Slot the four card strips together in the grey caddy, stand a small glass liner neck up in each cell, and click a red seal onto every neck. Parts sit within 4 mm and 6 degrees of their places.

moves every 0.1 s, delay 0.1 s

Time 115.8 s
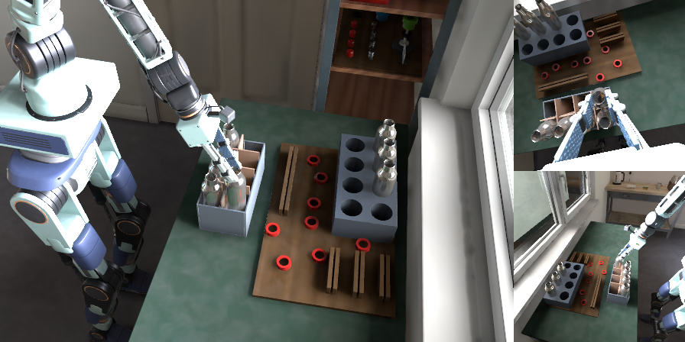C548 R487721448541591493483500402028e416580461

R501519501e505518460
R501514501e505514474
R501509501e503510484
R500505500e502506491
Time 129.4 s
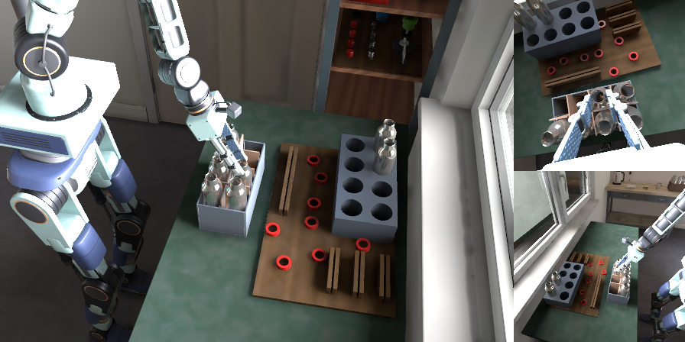C548 R490730462541591493482501402042e434587493

hold
hold
R500495500500500501504
R502487500
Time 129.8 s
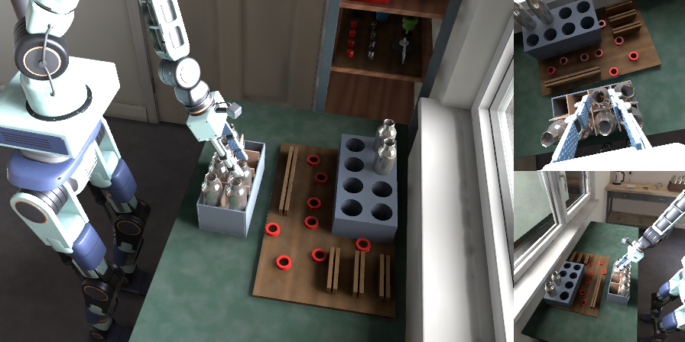C548 R490730462541591493482500402043e435587493

R504482500
R506486501
R508490502
R508491502
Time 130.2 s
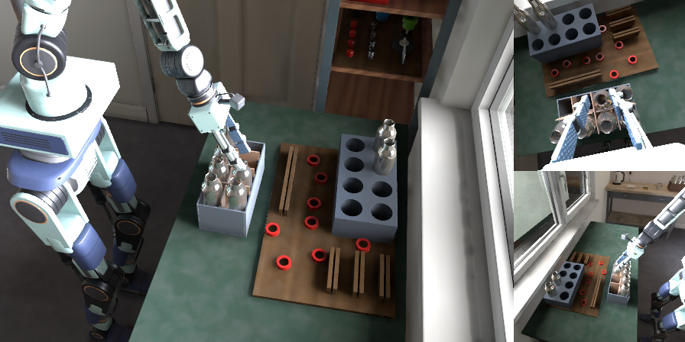C548 R492724462540591493482500402046e428582487

R507491502
R507491501
R509490502500499499500e495498502
R511489502e498500517
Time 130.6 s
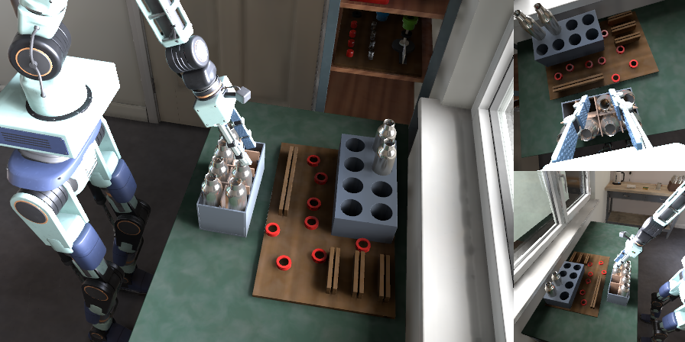C548 R496720463541591493483500402046e424580481

R524487506e506504530
R538485509500500501500e514510536
R548486510e520515534
R551490510e525518529
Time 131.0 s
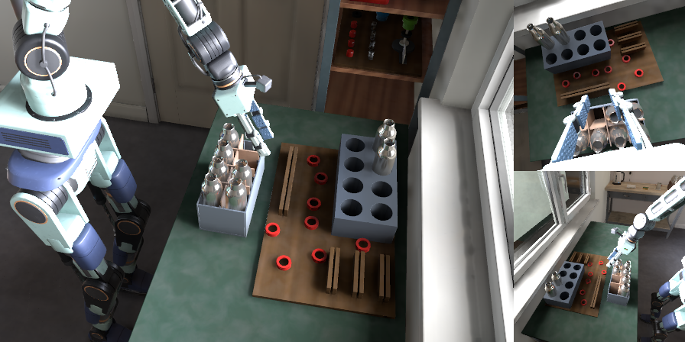C548 R508714466541591494484500401046e427582492

R551494511e528521524
R551497511e528524519
R553500511e529527516
R553501511e530529513
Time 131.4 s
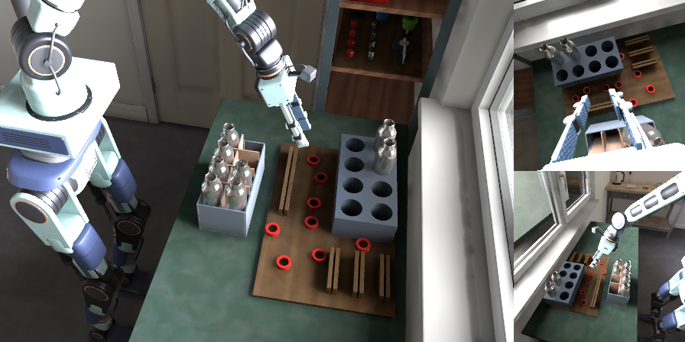C548 R531712470540591493483500401046e439592504

R552501512e529530510
R551501511e528532507
R552502510e529535503
R552502510e529537499
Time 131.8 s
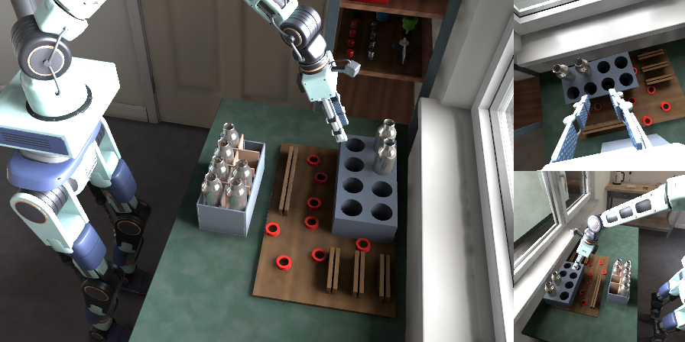C548 R554712475540592493483500401046e452606509

R552503510e528540495
R550505510e527542490
R541509508e524539488
R530512505e517532488
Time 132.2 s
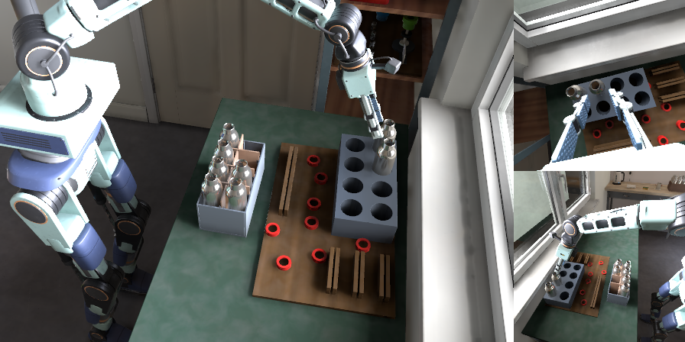C548 R578715480539592493483500402046e468629506

R519511503501499498500e511522490
R510509501
R504506500
R501504501
